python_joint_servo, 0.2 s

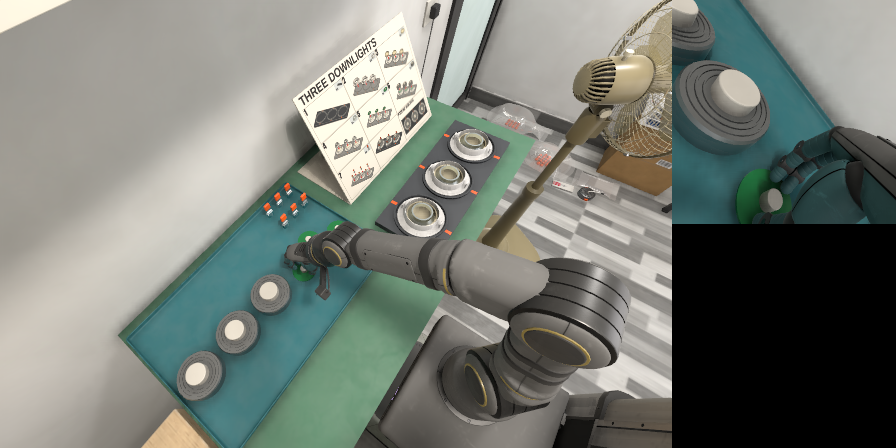R joints 41 5 42 121 9 19 -18, 488 28 22, 0 0 -100, 98 17 0, 28, tips 13 19 104, 20 60 106, 5 60 105. Torso joints 479. Base. Camera 234 185 688, 34 -38 -86, -80 -60 -5
arm.servo_j([0.722, 0.085, 0.734, 2.111, 0.160, 0.332, -0.319])
arm.gripper.move(0.028)
arm.move_thumb(0.013, 0.019, 0.104)
arm.move_index(0.020, 0.060, 0.106)
arm.move_middle(0.005, 0.060, 0.105)
torso.move(0.479)
base.move(0.000, 0.000, 0.000)

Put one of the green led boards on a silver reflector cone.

arm.gripper.move(0.018)
arm.move_thumb(0.013, 0.024, 0.104)
arm.move_index(0.020, 0.054, 0.106)
arm.move_middle(0.005, 0.055, 0.105)
